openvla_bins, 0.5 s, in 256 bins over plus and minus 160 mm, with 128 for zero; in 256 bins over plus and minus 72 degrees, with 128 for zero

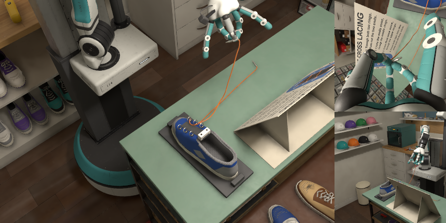R 213 -222 1119, 46 81 37, 8 -46 89, 2, tips 0 -8 134, 101 -33 138, 7 8 134, -6 6 134, -101 -33 138. Base. Camera 1114, -8 -58 -81

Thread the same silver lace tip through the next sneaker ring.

132 151 160 128 128 128 0 128 128 128 128 128 128 128 128 128 128 128 128 128 128 128 128 128 128
